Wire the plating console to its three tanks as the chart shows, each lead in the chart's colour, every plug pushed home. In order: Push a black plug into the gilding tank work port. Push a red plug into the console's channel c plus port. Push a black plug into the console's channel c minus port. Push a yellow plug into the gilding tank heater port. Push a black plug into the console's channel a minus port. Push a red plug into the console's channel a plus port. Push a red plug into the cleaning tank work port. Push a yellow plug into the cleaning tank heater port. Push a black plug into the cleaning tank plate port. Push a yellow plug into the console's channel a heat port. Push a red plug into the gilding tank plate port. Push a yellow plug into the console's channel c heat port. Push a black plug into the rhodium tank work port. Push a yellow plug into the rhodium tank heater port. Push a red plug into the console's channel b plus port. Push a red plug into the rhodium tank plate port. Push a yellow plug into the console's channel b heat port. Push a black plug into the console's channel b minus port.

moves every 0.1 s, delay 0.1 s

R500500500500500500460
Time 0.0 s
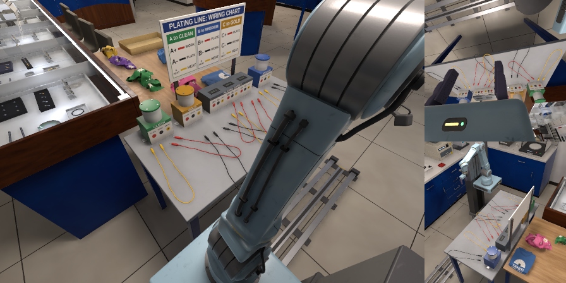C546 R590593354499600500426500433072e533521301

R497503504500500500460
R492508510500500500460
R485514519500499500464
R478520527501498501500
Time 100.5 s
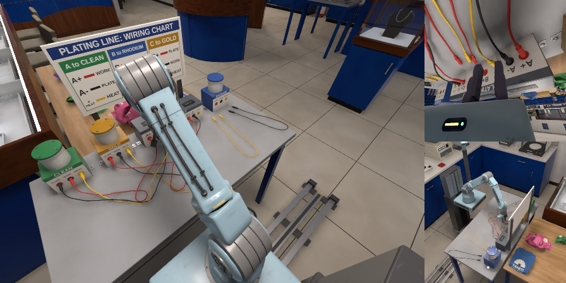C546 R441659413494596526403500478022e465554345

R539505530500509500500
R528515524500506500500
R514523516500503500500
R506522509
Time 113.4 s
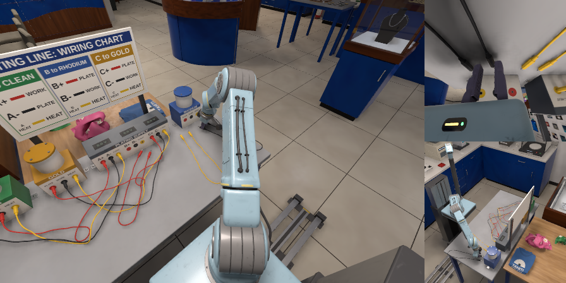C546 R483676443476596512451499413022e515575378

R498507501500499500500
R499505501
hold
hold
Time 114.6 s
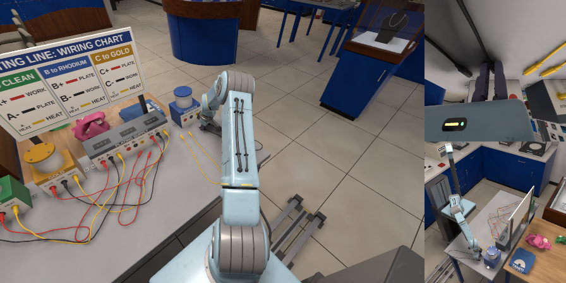C546 R482677443475596512452499412010e514576378

R495482500500508500500
R493487501500515500500
R490489502500518500500
R489491502500517500500
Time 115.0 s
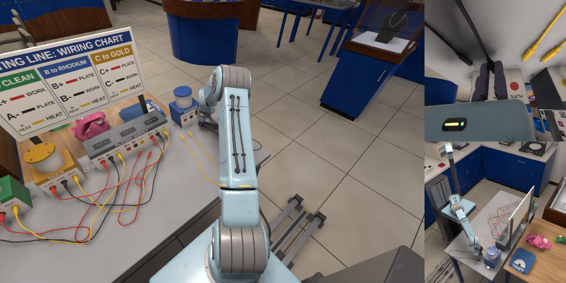C546 R479671444478596517436499423010e509571375

R487492505500513499500
R486492508501509499500
R488495509
R493498508500501500500
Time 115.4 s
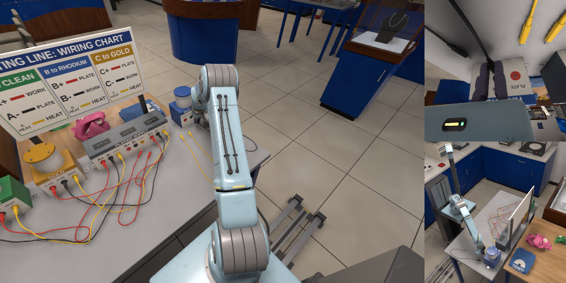C546 R474668446482596520426500433010e502569374

R497501504
R498500501
hold
hold
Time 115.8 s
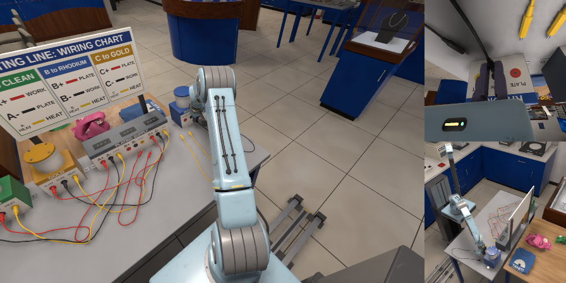C546 R472668448482596520425500433010e500571374

hold
R499500502
R498501504
R497501504
R497500504
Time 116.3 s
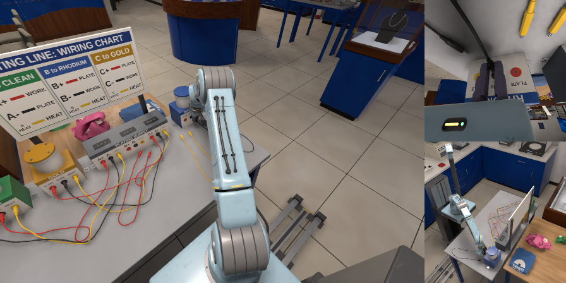C546 R472668449482596520425500433010e500572375

R497500504
R497500504
R496500505
R495500506
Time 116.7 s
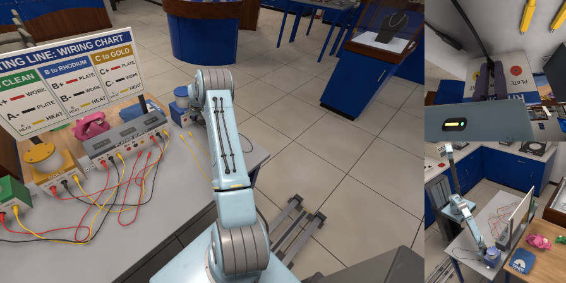C546 R470668450482596520425499433010e498574376

R495500506
R495500506
R494500507
R494500508
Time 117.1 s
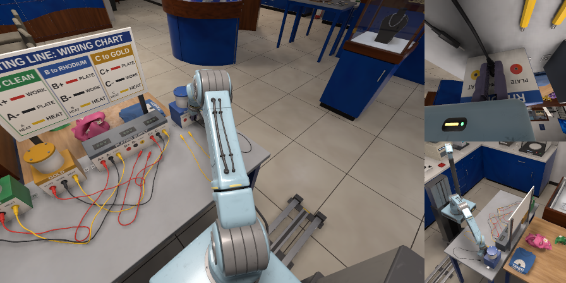C546 R469668452482597519425499433010e497575376

hold
hold
R498500503
R500500501502500501510
R500500500501500501508
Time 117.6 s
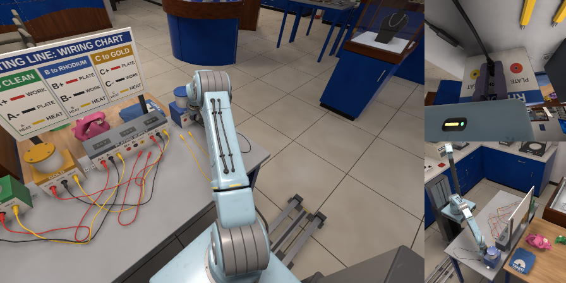C546 R469668452482596519425499433010e498575376

hold
hold
R501499500
R503494496
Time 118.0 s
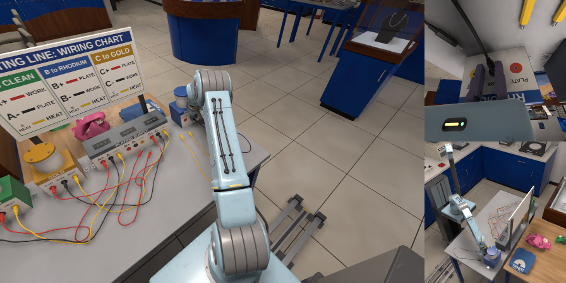C546 R469668452481596520425499433018e498575376

R505488490499501499500
R504483479
R501482468499502500503
R496487461500506500500
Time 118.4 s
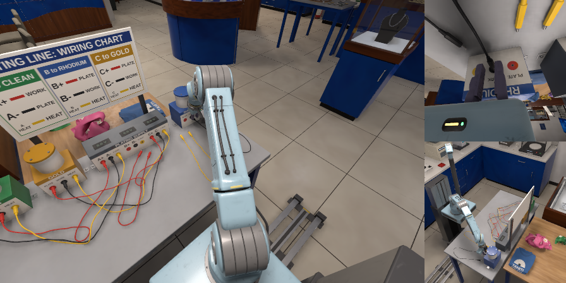C546 R471662445482597519425499434018e499564370

R491496460500509500500
R490508469500509500500
R492516481500507500500
R495517493500503500500
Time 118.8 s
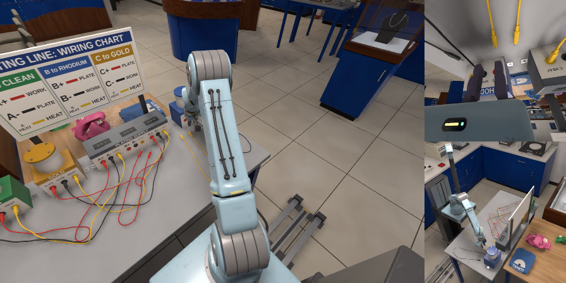C546 R468662430485596522417499444021e494557364

R496513499
R499507501
hold
hold
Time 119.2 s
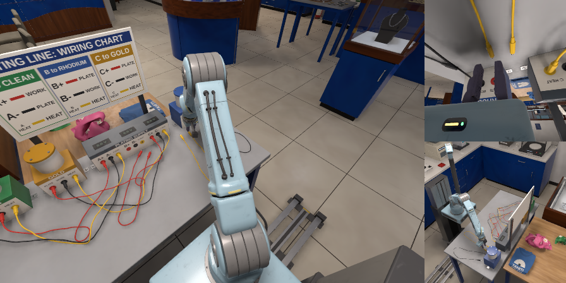C546 R467667429485596522416499445021e493559365

hold
hold
R500506502500501500500
R499514504
R498518505
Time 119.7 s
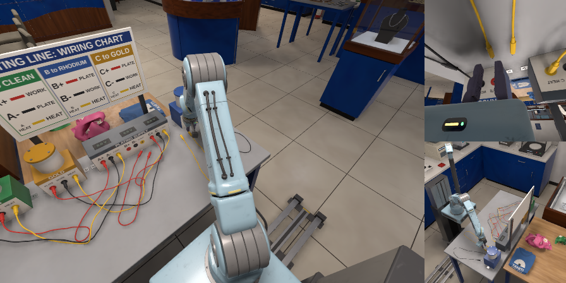C546 R467669430485596522416499446021e492561366

R498518505500501500500
R498516503
R499513503
R499509503
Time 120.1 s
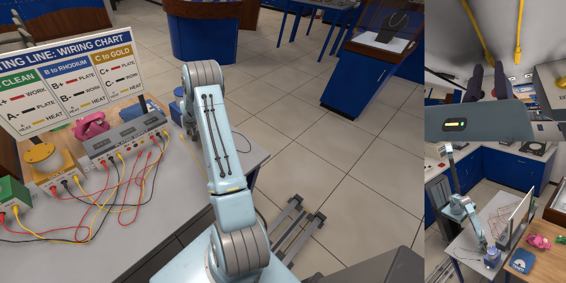C546 R466676431485596522415499447021e491567370

R500506502
R500504500
R500501500
hold
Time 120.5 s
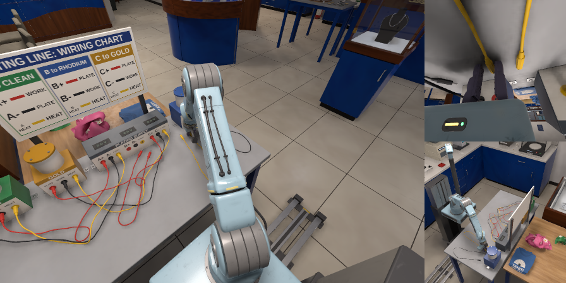C546 R466679432485596522415499447021e491568371

R500500500500500500478
hold
hold
hold
hold
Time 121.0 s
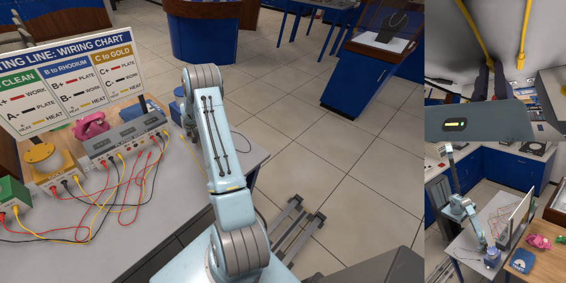C546 R466679432485596522415499447011e491568371

hold
hold
hold
R501492498
R503482497
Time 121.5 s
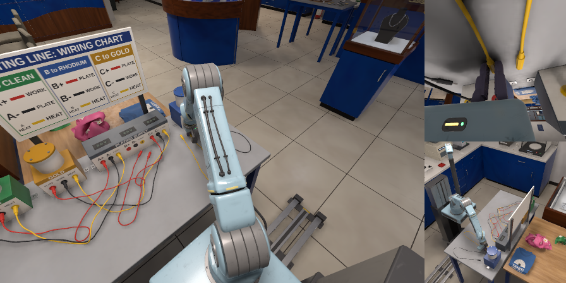C546 R466678432485596522415499447010e491567370

R506471498
R509463503500498500500
R519467512500494500500
R528477522500491500500
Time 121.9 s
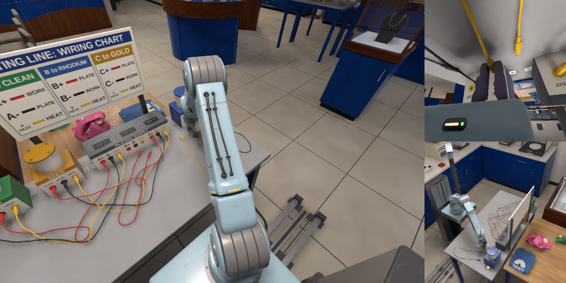C546 R469665433485596522417499445010e496559366

R534489528500490500500
R532500530500490500500
R522510529500494500500
R510517525
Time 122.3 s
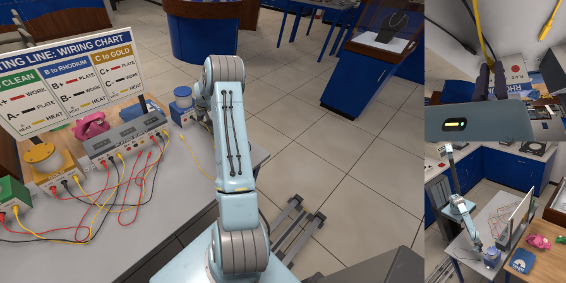C546 R482662445482596520425499433010e508566373

R497515520
R491511517
R490506512
R493502508
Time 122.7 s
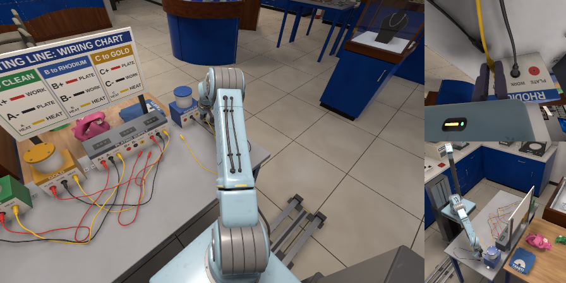C546 R481668454482596519426499433010e505575377

R497500504
hold
hold
hold
